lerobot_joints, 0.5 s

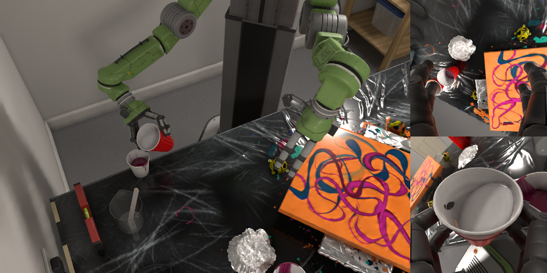R joints 32 -19 61 35 94 -108 61, 497 -199 116, 38 78 -50, 54 -62 -56, 69, tips 18 -43 146, 18 43 147, -18 39 146, -18 -39 146. L joints 10 17 84 17 124 155 91, 587 244 376, 7 -14 -99, -95 29 -11, 126, tips 18 74 147, 18 -74 147, -18 -74 147, -18 74 147. Torso joints 777. Camera 1188 201 1152, -58 -19 -79, -32 95 1
{"right_j1.pos": 31.7, "right_j2.pos": -18.9, "right_j3.pos": 61.1, "right_j4.pos": 35.4, "right_j5.pos": 94.0, "right_j6.pos": -107.6, "right_j7.pos": 61.1, "right_grip.pos": 55, "right_thumb_x.pos": 18.3, "right_thumb_y.pos": -42.8, "right_thumb_z.pos": 146.3, "right_index_x.pos": 18.4, "right_index_y.pos": 42.6, "right_index_z.pos": 146.6, "right_middle_x.pos": -18.4, "right_middle_y.pos": 39.4, "right_middle_z.pos": 146.4, "right_ring_x.pos": -18.4, "right_ring_y.pos": -39.4, "right_ring_z.pos": 146.5, "left_j1.pos": 9.6, "left_j2.pos": 17.2, "left_j3.pos": 84.3, "left_j4.pos": 17.2, "left_j5.pos": 123.5, "left_j6.pos": 155.1, "left_j7.pos": 91.4, "left_grip.pos": 100, "left_thumb_x.pos": 18.4, "left_thumb_y.pos": 74.0, "left_thumb_z.pos": 146.6, "left_index_x.pos": 18.4, "left_index_y.pos": -74.1, "left_index_z.pos": 146.5, "left_middle_x.pos": -18.4, "left_middle_y.pos": -74.1, "left_middle_z.pos": 146.5, "left_ring_x.pos": -18.4, "left_ring_y.pos": 74.1, "left_ring_z.pos": 146.5, "t1.pos": 776.6}

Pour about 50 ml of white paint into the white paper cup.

{"right_j1.pos": 31.3, "right_j2.pos": -13.0, "right_j3.pos": 61.9, "right_j4.pos": 27.6, "right_j5.pos": 96.8, "right_j6.pos": -114.0, "right_j7.pos": 73.5, "right_grip.pos": 43, "right_thumb_x.pos": 18.4, "right_thumb_y.pos": -37.7, "right_thumb_z.pos": 145.8, "right_index_x.pos": 18.4, "right_index_y.pos": 32.8, "right_index_z.pos": 145.8, "right_middle_x.pos": -18.4, "right_middle_y.pos": 29.5, "right_middle_z.pos": 145.4, "right_ring_x.pos": -18.4, "right_ring_y.pos": -30.0, "right_ring_z.pos": 145.5, "left_j1.pos": 9.6, "left_j2.pos": 17.1, "left_j3.pos": 84.4, "left_j4.pos": 17.2, "left_j5.pos": 123.5, "left_j6.pos": 155.2, "left_j7.pos": 91.3, "left_grip.pos": 100, "left_thumb_x.pos": 18.4, "left_thumb_y.pos": 74.0, "left_thumb_z.pos": 146.6, "left_index_x.pos": 18.4, "left_index_y.pos": -74.1, "left_index_z.pos": 146.5, "left_middle_x.pos": -18.4, "left_middle_y.pos": -74.1, "left_middle_z.pos": 146.5, "left_ring_x.pos": -18.4, "left_ring_y.pos": 74.1, "left_ring_z.pos": 146.5, "t1.pos": 776.7}
